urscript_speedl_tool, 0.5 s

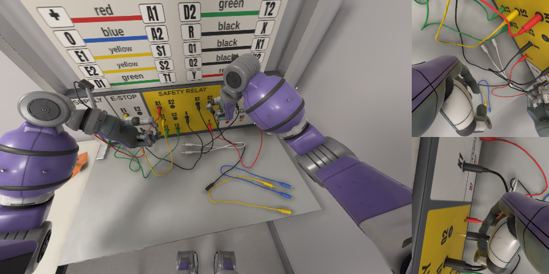R 18 362 406, -72 61 33, 65 76 -1, 1, tips 14 35 106, 19 56 107, 6 45 63, -10 43 56. L -131 301 261, 99 7 12, 7 -100 -5, 11, tips 17 -28 107, 17 -66 108, 7 -43 74, -10 -40 66. Base. Head 0 52. Camera 1363, 0 79 62, 100 0 0

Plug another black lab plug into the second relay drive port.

speedl(in_tool([0.007, 0.000, 0.003, -0.03, -0.02, 0.05]), a=5) # right
rq_move(255) # right
set_thumb([0.000, 0.000, 0.000]) # right
set_index([0.000, 0.000, 0.000]) # right
set_middle([0.000, 0.000, 0.000]) # right
set_ring([0.000, 0.000, 0.000]) # right
speedl(in_tool([0.000, 0.000, 0.000, 0.00, 0.00, 0.00]), a=5) # left
rq_move(225) # left
set_thumb([0.000, 0.000, 0.000]) # left
set_index([0.000, 0.000, 0.000]) # left
set_middle([0.000, 0.000, 0.000]) # left
set_ring([0.000, 0.000, 0.000]) # left
set_base([0.000, 0.000, 0.000])
set_head([0.00, 0.00])
